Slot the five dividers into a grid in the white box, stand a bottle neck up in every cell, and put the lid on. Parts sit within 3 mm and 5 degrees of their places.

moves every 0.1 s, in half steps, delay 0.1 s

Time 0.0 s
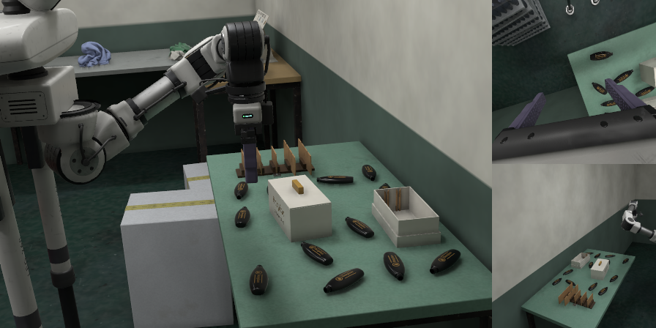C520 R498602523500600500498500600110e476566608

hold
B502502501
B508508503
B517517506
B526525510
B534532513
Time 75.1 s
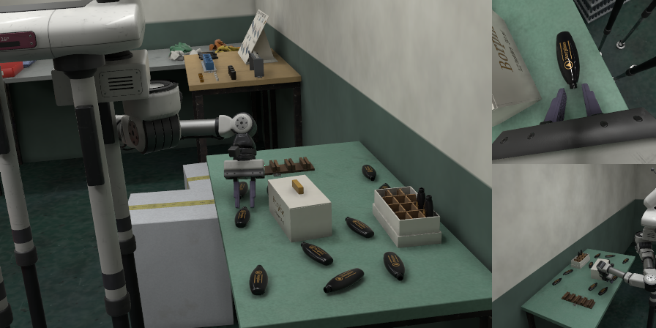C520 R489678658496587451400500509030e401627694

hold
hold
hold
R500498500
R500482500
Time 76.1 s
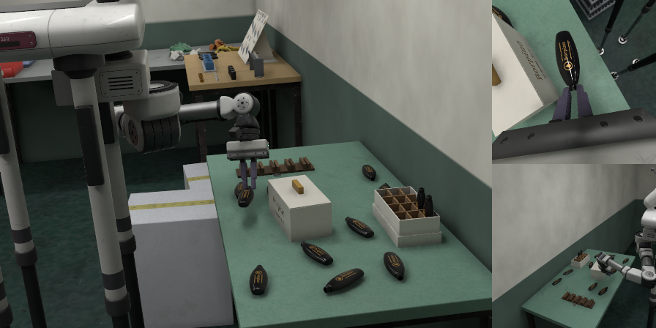C520 R495660656500589455402508516012e405621697

R620410444526544450500
R627432443528546450500
R627444443532548450500
R628444446536548453500
R628442446540548456500
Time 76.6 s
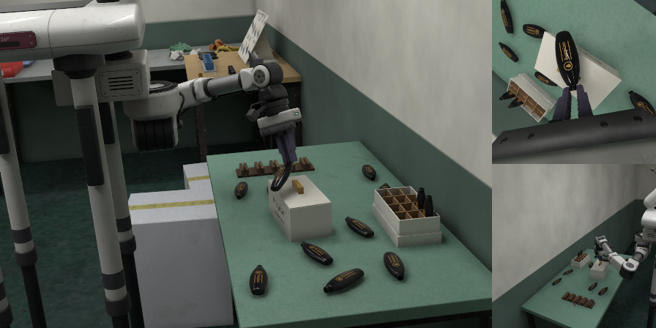C520 R525640642523594474425535557012e435610706

R628442446543546458500
R628442446545546461500
R628442446549546461500
R626448445550544464500
R620460448550542467500
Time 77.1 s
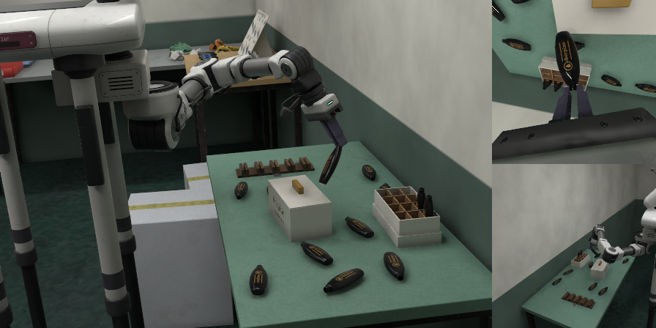C520 R556625628548588495467523591012e468593701

R598486457542532476500
R570508471531522483500
R537514486518512489500
R515508496
hold
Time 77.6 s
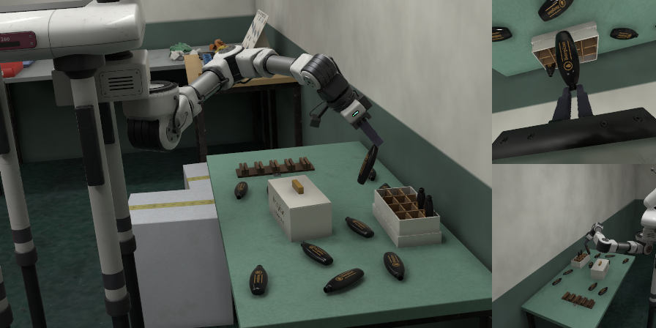C520 R575623620561579507489500599012e486583690

hold
hold
R508502501500500498500
R519502505501500492500
R547506512501500480500
R574508518503500468500
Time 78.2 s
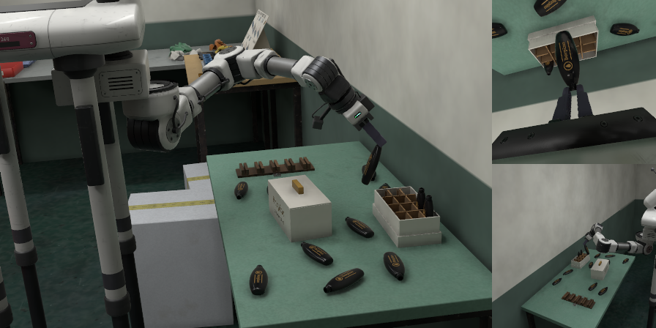C520 R577624621564576507489500599012e486584690

R592514523504500460500e514548504
R594520523505500458500e518560501
R574534518503500466500
R549548512502500476500
R523558506
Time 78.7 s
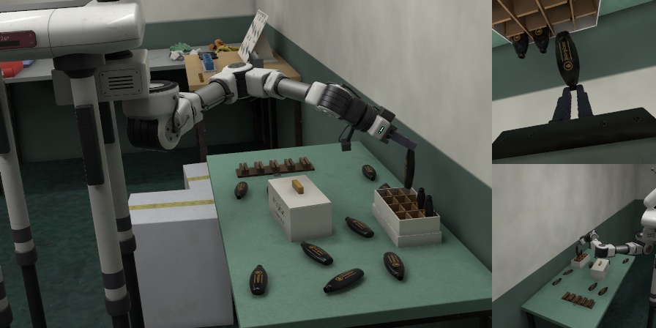C520 R598629626584554509489500599012e490595690

R508564501
R500564500
R500564500
R500558500
R500550500
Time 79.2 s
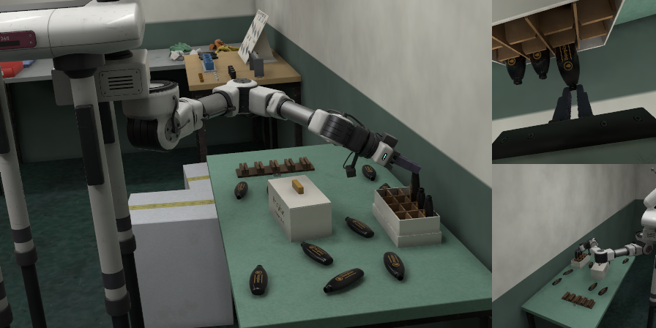C520 R600645626586551509489501599012e491606690

R498536500
R498522500
R500508500
hold
hold
R500502500500500500518
